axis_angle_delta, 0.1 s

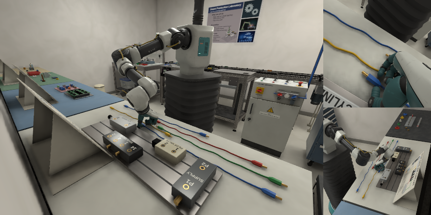R 202 -467 1, -17 -16 -97, -43 90 -7, 12, tips 16 28 106, 17 67 108, 6 43 75, -10 40 66, -21 39 60. Base. Camera 841 -698 385, -82 43 -38, 46 89 0

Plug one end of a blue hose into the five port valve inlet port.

position: -0.2 0.2 -0.2; rotation: 0.54 0.28 -0.80 2.6; gripper: 1.3; thumb: 0.2 -0.2 0.2; index: 0.0 -0.1 0.0; middle: 0.0 0.0 0.0; ring: 0.0 0.0 -0.1; little: 0.0 0.0 0.0
base: 0.0 0.0 0.0
